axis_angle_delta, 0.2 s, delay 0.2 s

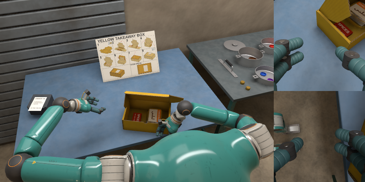R 345 -21 49, 0 44 -90, 100 -1 0, 46, tips 0 -32 145, 12 31 147, -12 30 146. L 524 266 193, 43 -66 -62, -86 -51 -5, 46, tips 0 32 145, 12 -31 147, -12 -31 146. Base. Camera -307 228 1029, 72 -14 -68, -22 -98 -3

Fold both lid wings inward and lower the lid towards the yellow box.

right position: 3.7 -1.3 0.0; gripper: 4.6; thumb: 0.0 0.0 0.0; index: 0.0 0.0 0.0; middle: 0.0 0.1 0.0
left position: 0.0 0.0 0.0; gripper: 4.6; thumb: 0.0 0.0 0.0; index: 0.0 0.0 0.0; middle: 0.0 0.0 0.0
base: 0.0 0.0 0.0
